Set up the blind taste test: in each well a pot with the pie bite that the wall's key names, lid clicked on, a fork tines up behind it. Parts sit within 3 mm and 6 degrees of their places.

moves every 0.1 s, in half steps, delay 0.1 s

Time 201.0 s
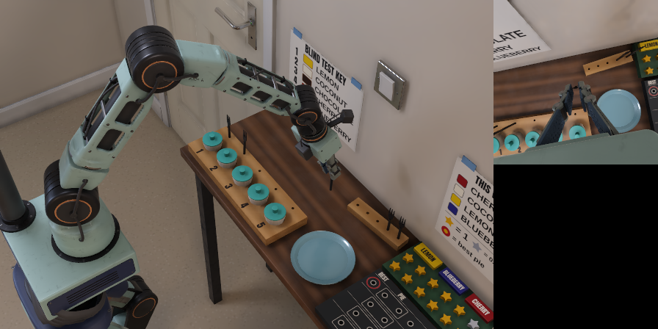C547 R541794518528594520559500419015e453675480

R411510550500504500500
R408514551502504501500
R408514551501504503500
R412512548499504502500
R417512546
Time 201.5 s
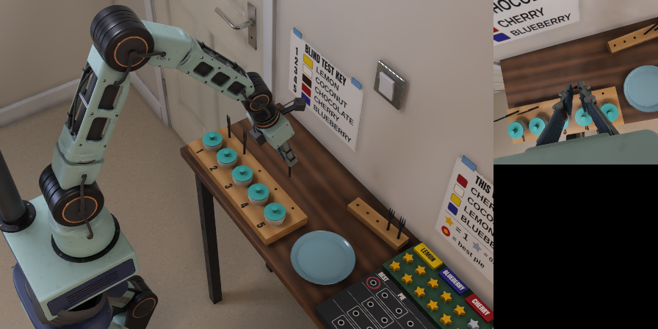C547 R516797532529594519555500417015e440670487

R428512539499502502500
R451508529500502500500
R473506516
R489502507
R497500501501500503500
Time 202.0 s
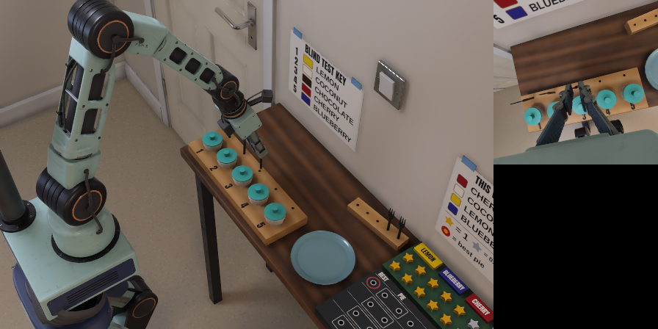C547 R502799540530594518554499416015e433669492

hold
hold
hold
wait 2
R500502500
R496506499
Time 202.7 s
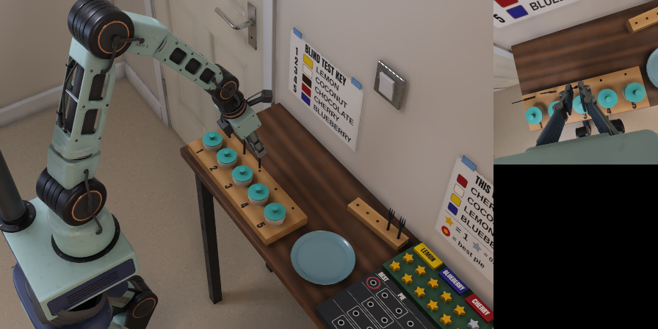C547 R502799540529594519554500416015e434669491

R494510500
R497512501498500499500
R502512501
R504510501
R504508501
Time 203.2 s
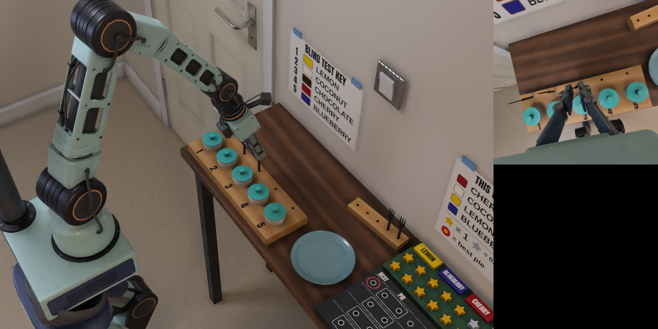C547 R502802540529594518554499416015e435670493

R504510501
R502510501
R500510500
R498508499
R500506500
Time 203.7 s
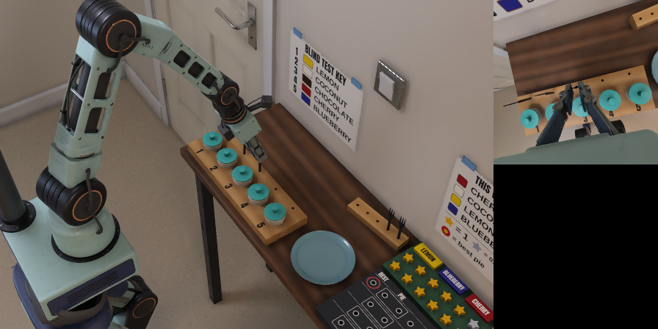C547 R502805540529594518554499416015e436671495

R500504500
hold
hold
R500500500500500500510
R500500500500500500505
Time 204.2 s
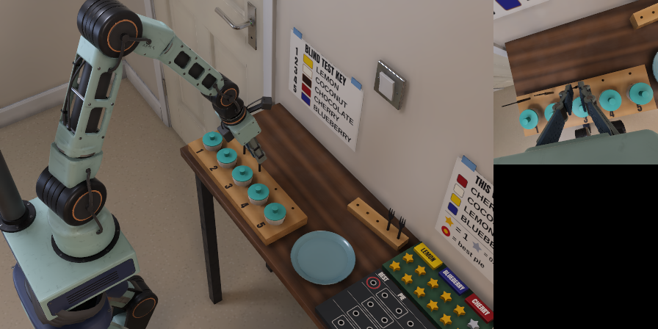C547 R502805540529594518554499416016e437671495

hold
hold
R500498500
R500484500
R501462498
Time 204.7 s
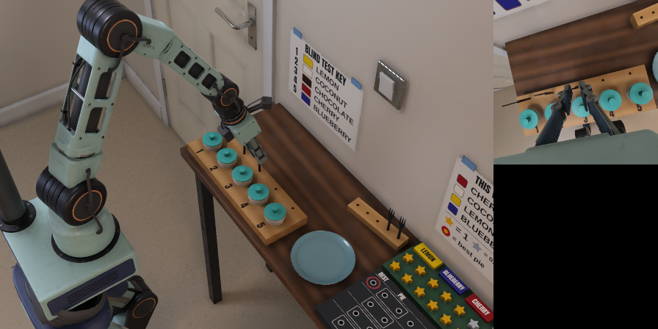C547 R502804540529594518554499416021e436671494

R501442498
R503434497
R528444483
R560462465500498500500
R582484451500496500500
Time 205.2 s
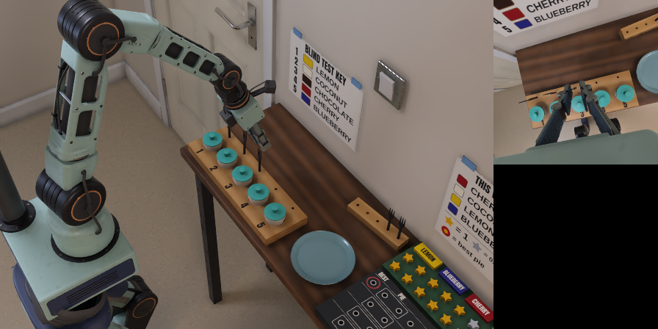C547 R508789536529594518554500416021e432667486

R588496447500496500500
R588502447500496500500
R588506447500496500500
R588508447
R590508446501496498500
